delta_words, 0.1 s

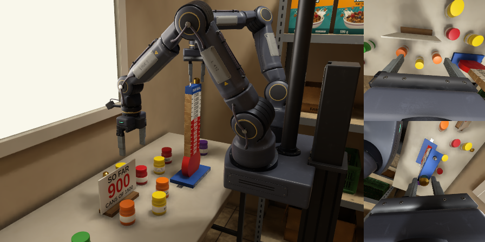R 63 195 1205, 0 100 0, -100 0 -5, 36. L -169 404 976, 0 100 0, 46 0 89, 107. Base. Camera 626, 0 30 95, 100 -1 0

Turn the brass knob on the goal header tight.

R right 1 ccw 29 L right 0 B500500500
